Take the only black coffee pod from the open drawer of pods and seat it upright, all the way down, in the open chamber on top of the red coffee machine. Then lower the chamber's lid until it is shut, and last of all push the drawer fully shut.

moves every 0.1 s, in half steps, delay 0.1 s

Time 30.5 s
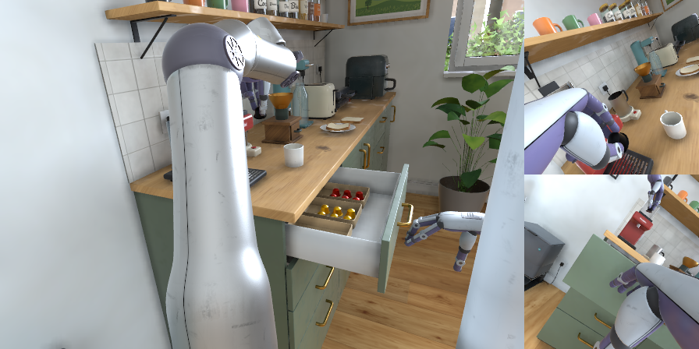C521 R604626422463591519420458542105t516488636i528615637m505616638r482616634 L493535473504593537534533412016t517465637i524432638m506432638r489472571

L430474537506504501500
L435484535506504501500
L440496533504502500500
L452508529504500500500
L461514522
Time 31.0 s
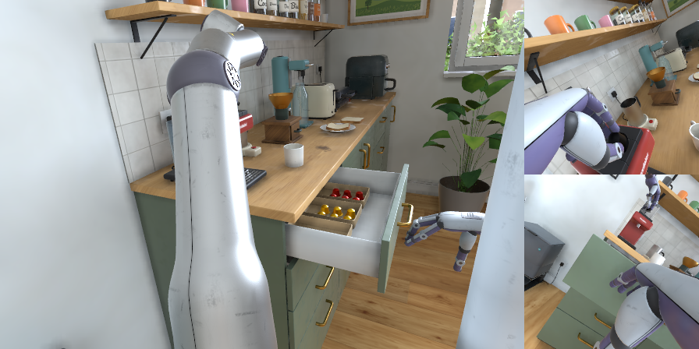C521 R604626422463591519420458542105t516488636i528615637m505616638r482616634 L476530482505591540531537412016t517465636i524432638m506432638r489472571

L473512515502502501500
L489508508
hold
hold
L495500509500498500500
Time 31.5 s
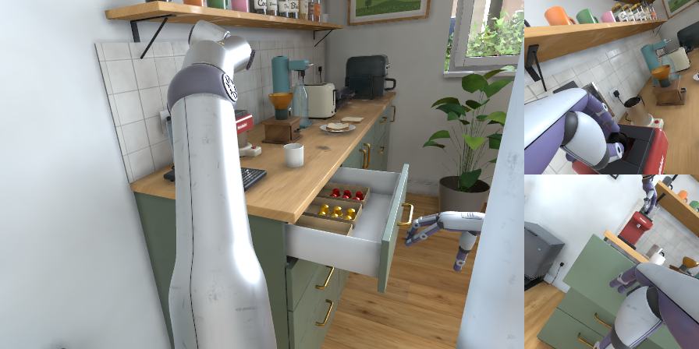C521 R604626422463591519420458542105t516488636i528615637m505616638r482616634 L471532485505591541530538413016t517465637i524432638m506432638r489472571

L491504516
L492514514
L496518507
L498520504
L499520502
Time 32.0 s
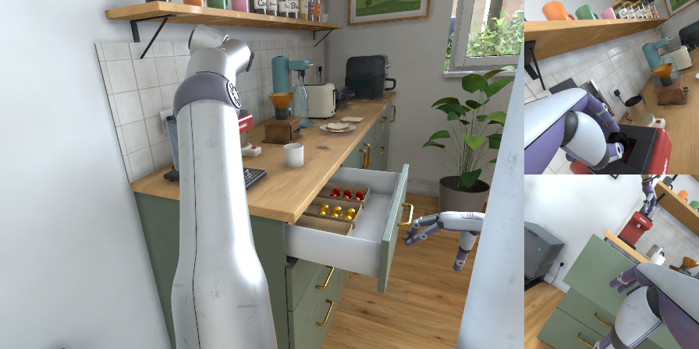C521 R604626422463591519420458542105t516488636i528615637m506616638r482616634 L470535488505591541531538413016t517465637i524432638m506432638r489472571

L500512500501500498500
L500504500
hold
hold
Lt500491498i500505499m500505498
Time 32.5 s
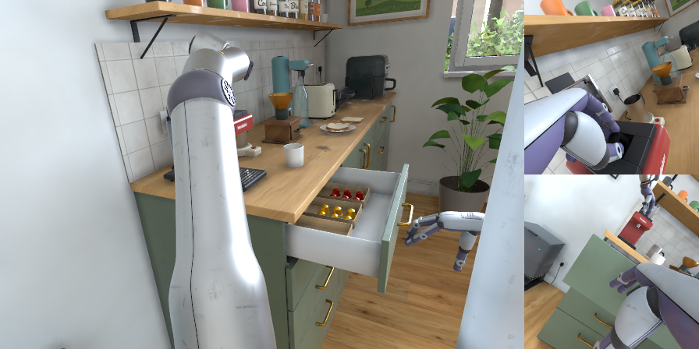C521 R604626422463591519420458542105t516488636i528615637m506616638r482616634 L469537488506591542531538413016t517465637i524432638m506432638r489472571

Lt500497499i500502499m500502499
L500498500t500501500i500499500m500499500
Lt500501500i500498500m500498500
Lt500501500i500498500m500498500
Lt500502500i500497500m500497500
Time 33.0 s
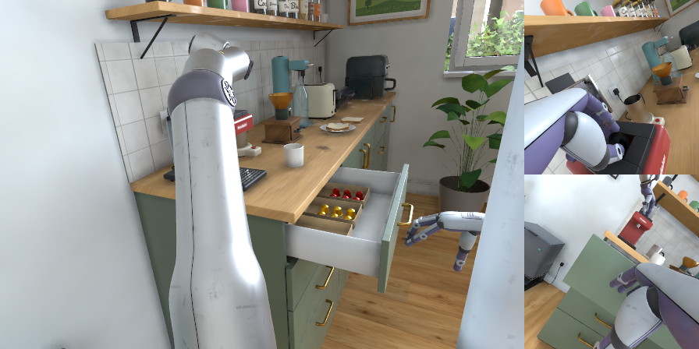C521 R604626422463591519420458542105t516488636i528615637m506616638r482616634 L469537488506591542531538413020t517467637i524430638m505430638r489472571

Lt500506500i501495500m500495500r500500503
Lt500508500i501492500m500492500r500499509
Lt500507500r500499512
Lt500507500r500498511
Lt500507500r500498508
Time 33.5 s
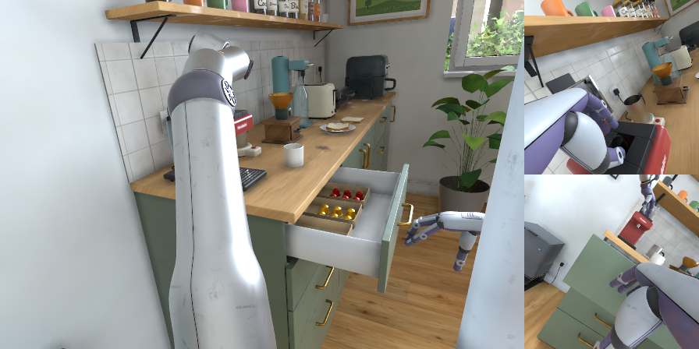C521 R604626422463591519420458542105t516488636i528615637m506616638r482616634 L469537488506591542531538413033t517472636i525422638m505421638r489471582

Lt500507501r500499505
Lt499507501
L500500500t499507501r500500502
L501498498t499508501
L501496498
L499490497
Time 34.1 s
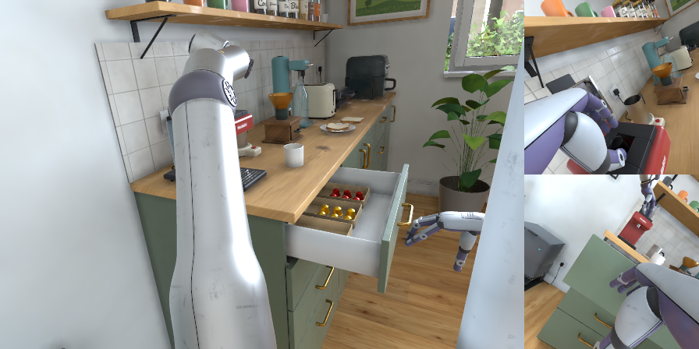C521 R604626422463591519420458542105t516488636i528615637m505616638r482616634 L470536488506591542531538413037t517475636i525422638m506421638r489470588

L500480496t499504501
L500468491501498503500t499500500
L496466477505496512500t500496500
L491468463510494519500t500495499
L479470447513494521500
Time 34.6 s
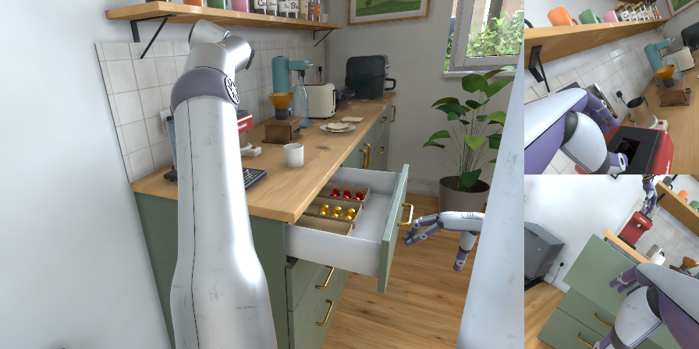C521 R604627422463591519420458542105t516488636i528615637m506616638r482616634 L469531485501590543531540414042t516480637i525422638m506421638r489470588

L466476438513496521500t500498500
L448476441512496520500
L434480459510496519500
L426482482509496516500
L422480500509496516500
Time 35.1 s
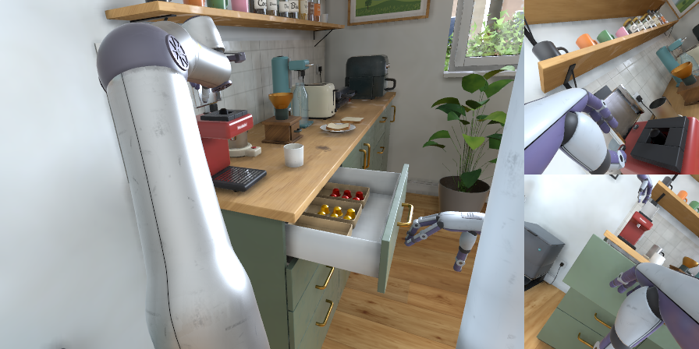C521 R604626422462591519420458542105t516488636i528615637m505616638r482616634 L457523472482583552526555421038t516476637i525422638m506421638r489470588

L430480523508496518500
L441482536509496516500
L465488547509496516500
L485490549510496515500
L504494546508496514500
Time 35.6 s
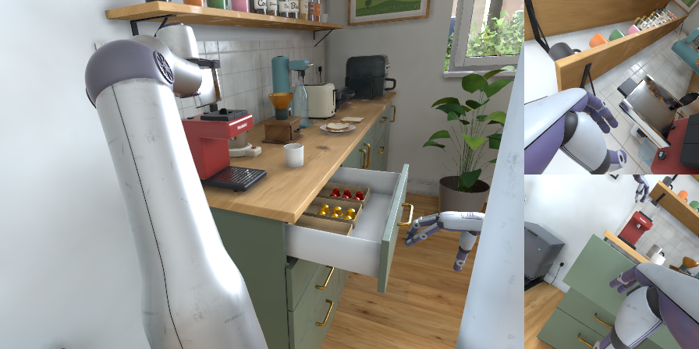C521 R604626422463591519420458542105t516488636i528615637m505616638r482616634 L440518479467574558518566427038t516476637i525422638m505421638r489470588

R500500500502500501500 L513496535506496510500
L513498521
R500500500500500500500
hold
hold
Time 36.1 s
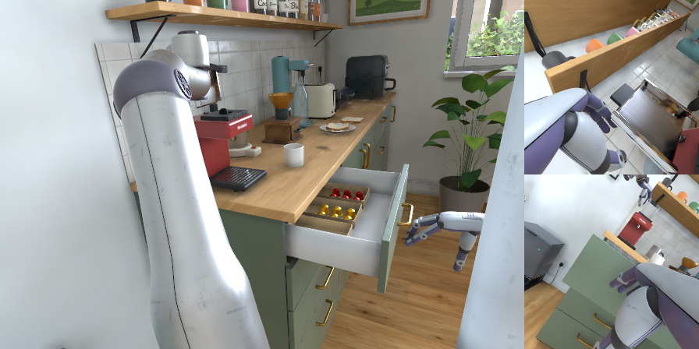C521 R604626422462591519420458542105t516488636i528615637m506616638r482616634 L441517486461570560516569430038t516476637i525422638m506421638r489470588

L515496494
L527494488
L538492480498500499500
L545494477493500496500
L558498473491498495500
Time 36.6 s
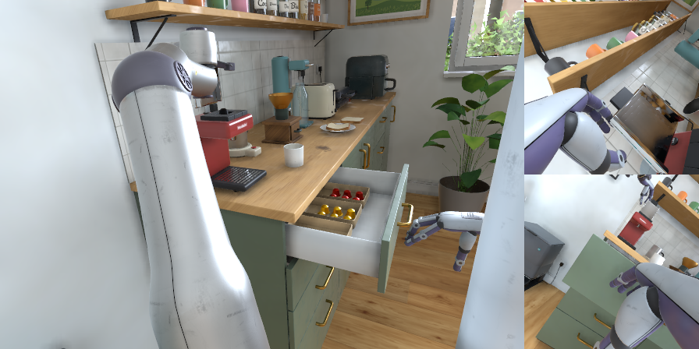C521 R604626422462591519420458542105t516488636i528615637m505616638r482616634 L449516482462572559517568428038t516476637i525421638m505421638r489470588

L563508469489498496500
L564518467487498495500
L560528469487498495500
L556538474487498495500
L547546478487496495500
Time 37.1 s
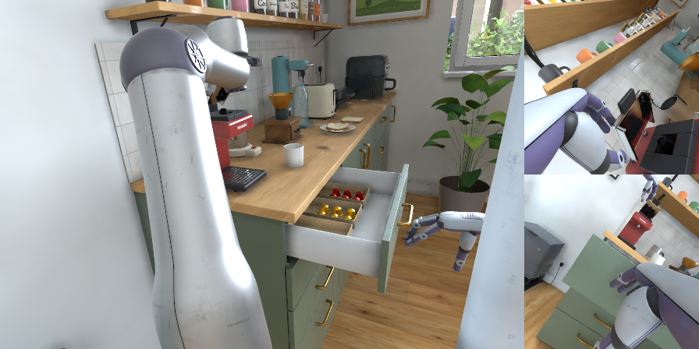C521 R604626422462591519420458542105t516488636i528615637m506616638r482616634 L465522473464579550521559422038t516476637i525421638m506421638r489470588

L534548484487498495500
L525544488489498494500
L516534493493498496500
L509526496494500499500i500501501
L504518497494500499500
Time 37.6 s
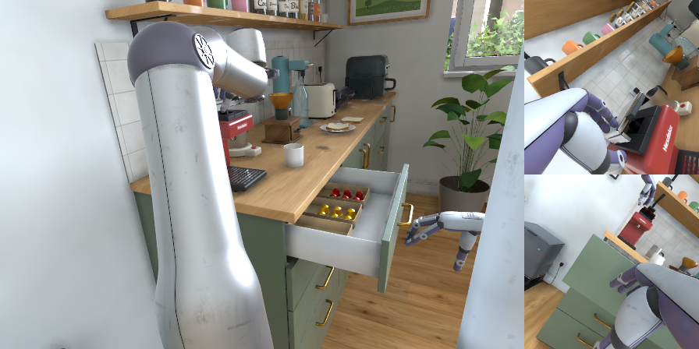C521 R604626422462591519420458542105t516488636i528615637m505616638r482616634 L472532470466584543524552418038t516476637i525421638m505421638r489470588

L503514499
L502508501
L502508501i500500499
L500506500
L500506500
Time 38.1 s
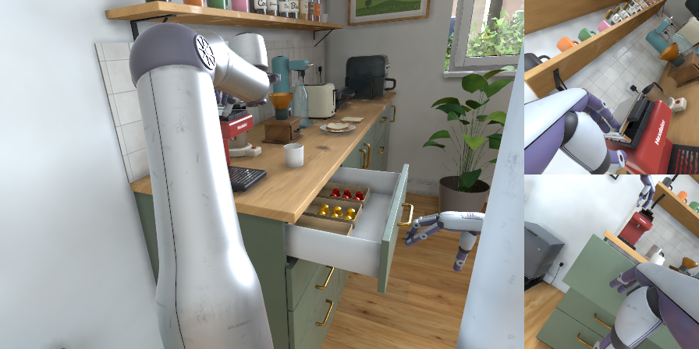C521 R604626422462591519420458542105t516488636i528615637m505616638r482616634 L472535470467585541525550417038t516476637i525422638m506421638r489470588

hold
hold
L500502500498500499500
hold
hold
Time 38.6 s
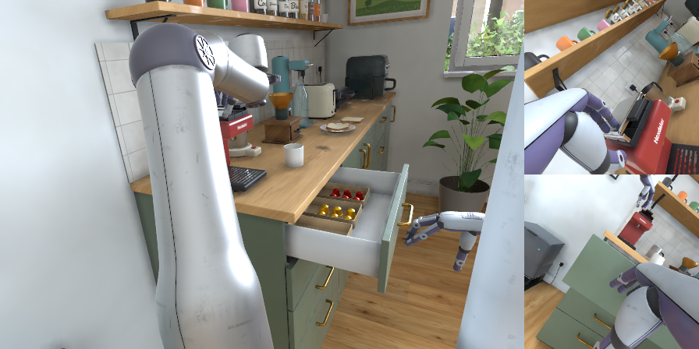C521 R604626422462591519420458542105t516488636i528615637m506616638r482616634 L472535470467585541525550417038t516476637i525421638m505421638r489470588

R487500507 L497484494t500503500i500498500m500497500
R474500513 L493468487t500508500i501491500m500492500
R467500514 L488458475t500513500i501486500m500487500
R466500516 L487462465t500517500i502484500m500484500
R465500517 L481472455t500518500i502484500m500483500
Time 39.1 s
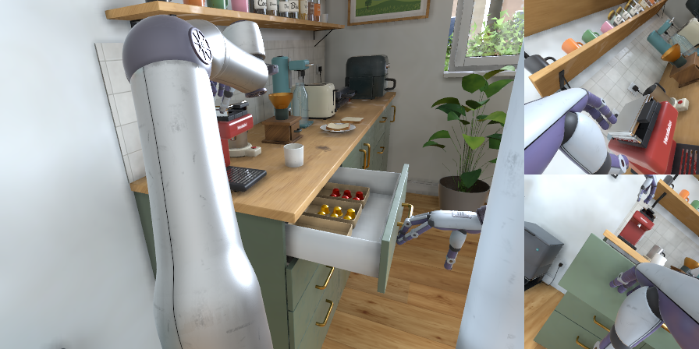C521 R598627424462591519420458542105t516488636i528615637m506616638r482616634 L471529466467585541525550417059t516485637i526410638m506411638r489470588

R461500522 L480482450t500518500i502483500m500482500
R442500530 L477488446
R430500537i500503499m500502500 L479492447
R417500543m500503500 L480494450
R410502547i500504499r500502500 L484492455
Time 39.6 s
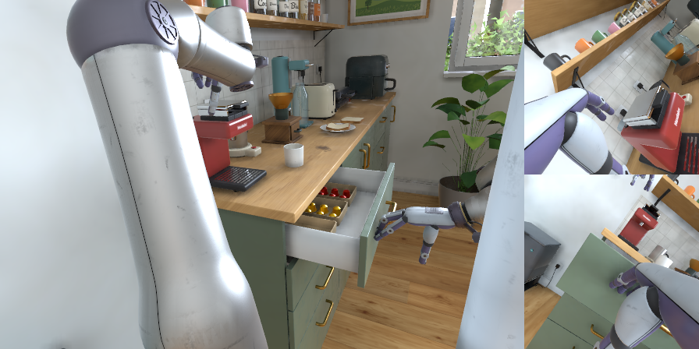C521 R584626432462591519420458542105t516488636i528613638m505614638r482615634 L465524452467585541525550417099t516506637i528390638m505391638r489470588

R408502547501500498500i500504498m500503499 L485494462
R409500548i500504498m500503499r500502499 L486494467
R414500544m500503499 L492498482
R420500541i500504499 L498500495
R430500537r500500501
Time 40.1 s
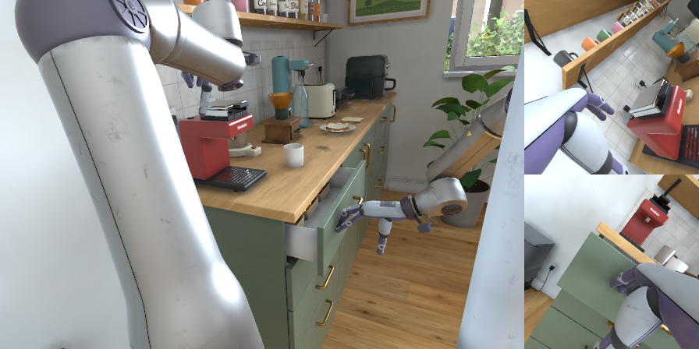C521 R560627444463591519419458542105t517488636i528614637m506616637r482617633 L462523444467585541525550417100t516506637i528390638m505390638r489470588

R438500534m500502500r500499500
R448500528r500499500
R455500523
R467500518
R474500513
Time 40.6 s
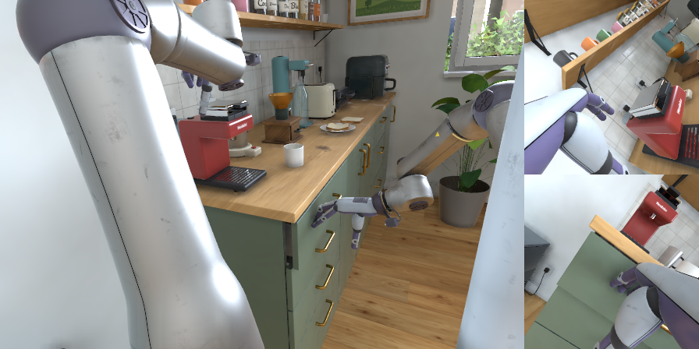C521 R545626452462591519420458542105t517488636i528616637m506617638r482616634 L462523444467585541525549417100t516506637i528390638m505390638r489470588

R487500507m500501500
Ri500499500m500499500
R500500500i500498501m500498500
hold
R505500498
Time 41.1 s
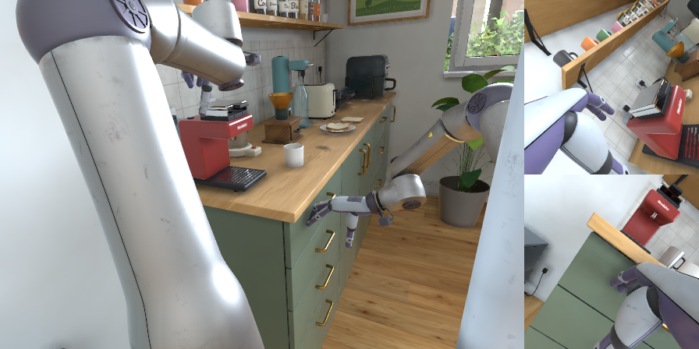C521 R543626453462591519420458542105t517488636i528616637m505616637r482616634 L462523444467585541525549417100t516506637i528390638m505390638r489470588

R526496487i500499500
R550494475
R564492467
R568492464
R561492468
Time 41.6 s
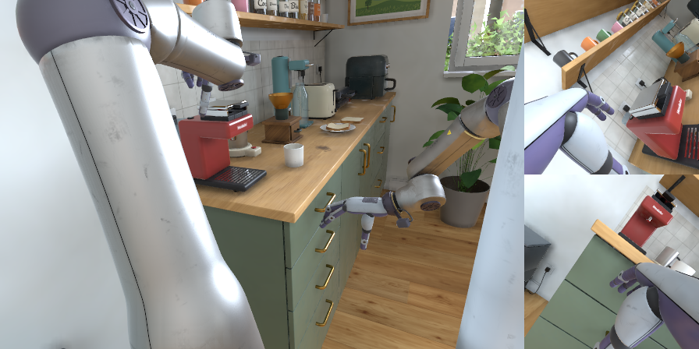C521 R554625448462590520420457542105t517488636i528615637m506616637r482616634 L462523444467585541525549417100t516506637i528390638m505390638r489470588

R551494473
R529496484
hold
hold
hold
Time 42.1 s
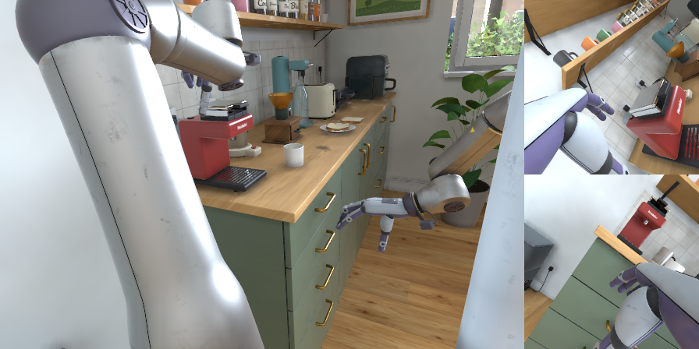C521 R563624443462591520420458542105t517488636i528615637m506616637r482616634 L462523444467585541525549417100t516506637i528390638m506390638r489470588

hold
R500500500
hold
hold
hold
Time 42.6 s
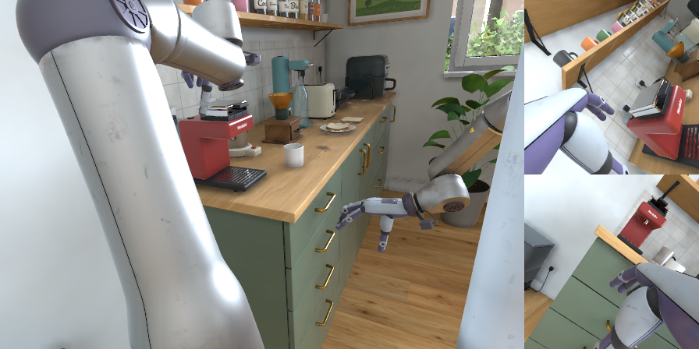C521 R563624443463591519419458542105t517488636i528615637m506616637r482616634 L462523444467585541525549417100t516506637i528390638m506390638r489470588

hold
hold
hold
hold
hold
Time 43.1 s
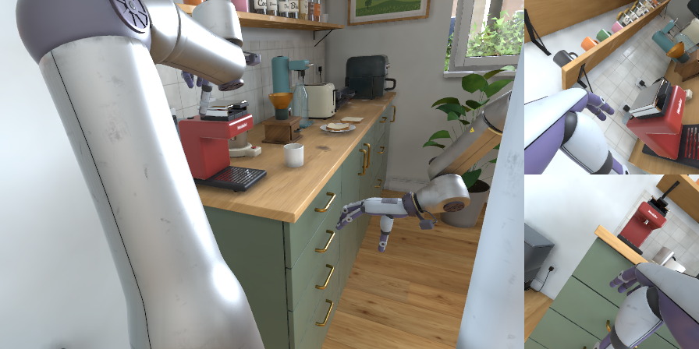C521 R563624443463591519419458542105t517488636i528615637m505616637r482616634 L462523444467585541525549417100t516506637i528390638m505390638r489470588

done
